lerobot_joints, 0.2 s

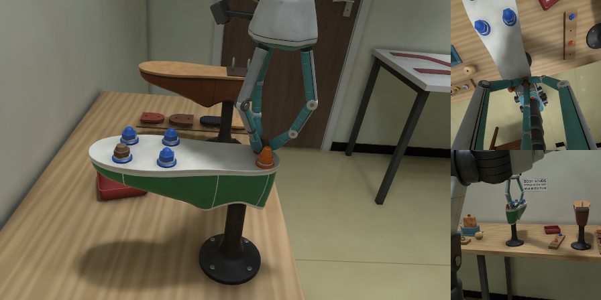R joints 113 45 -108 98 -77 85 15, 519 -159 233, 0 0 -100, -81 -58 0, 14, tips 0 -14 199, 13 4 199, -9 8 199. Torso joints 331. Camera 663 265 477, -17 -84 -51, -98 15 9
{"j1.pos": 112.9, "j2.pos": 44.7, "j3.pos": -107.8, "j4.pos": 97.8, "j5.pos": -76.6, "j6.pos": 84.9, "j7.pos": 14.7, "grip.pos": 8, "thumb_x.pos": 0.0, "thumb_y.pos": -13.7, "thumb_z.pos": 198.7, "index_x.pos": 13.5, "index_y.pos": 4.5, "index_z.pos": 199.5, "middle_x.pos": -9.1, "middle_y.pos": 8.0, "middle_z.pos": 199.3, "t1.pos": 330.9}

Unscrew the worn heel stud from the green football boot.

{"j1.pos": 113.0, "j2.pos": 44.6, "j3.pos": -107.9, "j4.pos": 98.0, "j5.pos": -76.9, "j6.pos": 84.8, "j7.pos": 15.4, "grip.pos": 8, "thumb_x.pos": 0.0, "thumb_y.pos": -14.7, "thumb_z.pos": 198.7, "index_x.pos": 15.5, "index_y.pos": 3.5, "index_z.pos": 199.5, "middle_x.pos": -8.1, "middle_y.pos": 10.0, "middle_z.pos": 198.3, "t1.pos": 330.9}
